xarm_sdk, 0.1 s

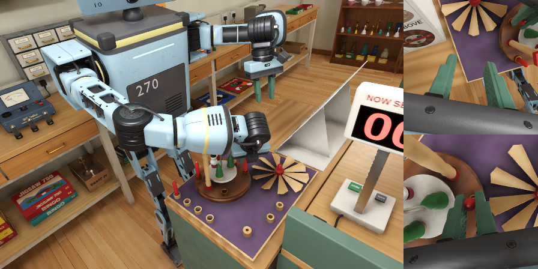R 460 39 105, -36 27 -89, 60 80 0, 13. L 437 173 273, 16 -8 -98, -45 -89 0, 36. Base. Camera 846 -459 665, -63 52 -58, 69 71 -10
right.set_servo_cartesian([460.3, 38.6, 105.0, -179.9, -26.9, 143.1])
right.set_gripper_position(97)
left.set_servo_cartesian([437.4, 173.2, 273.4, -179.7, -10.2, -26.9])
left.set_gripper_position(278)
base.move(0.0, 0.0, 0.0)

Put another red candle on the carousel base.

right.set_servo_cartesian([460.3, 38.7, 100.1, -179.9, -26.9, 143.1])
right.set_gripper_position(0)
left.set_servo_cartesian([437.4, 173.1, 273.4, -179.7, -10.2, -26.9])
base.move(0.0, 0.1, 0.0)
